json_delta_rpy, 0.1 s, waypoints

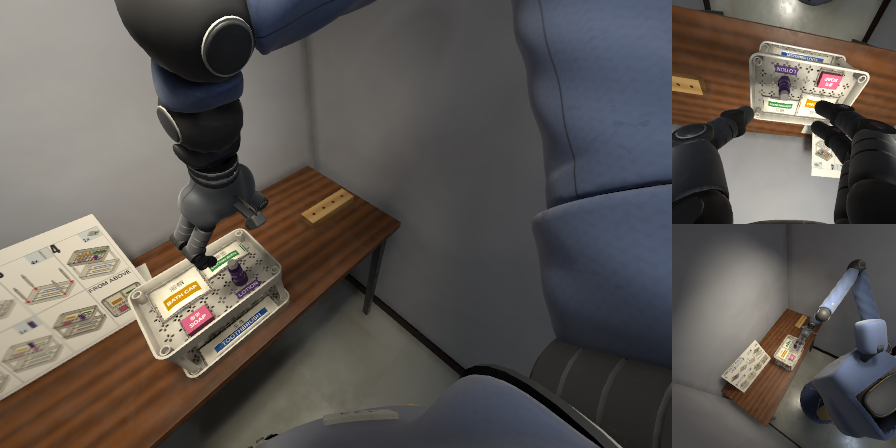R 483 89 346, 23 19 -95, -59 81 2, 79, tips 0 -52 177, 15 50 178, -15 50 178. Base. Head -15 47. Camera 133 -25 709, 66 -18 -73, -27 -96 0

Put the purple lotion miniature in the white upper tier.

{"arm": {"position": {"x": -21.3, "y": -15.4, "z": 11.5}, "rotation": {"roll": -0.4, "pitch": 0.1, "yaw": 0.0}, "thumb": {"thumb_x": 0.0, "thumb_y": -0.5, "thumb_z": 0.0}, "index": {"index_x": 0.0, "index_y": 0.6, "index_z": 0.0}, "middle": {"middle_x": 0.0, "middle_y": 0.6, "middle_z": 0.0}}, "head": {"pan": 0.1, "tilt": 0.0}}
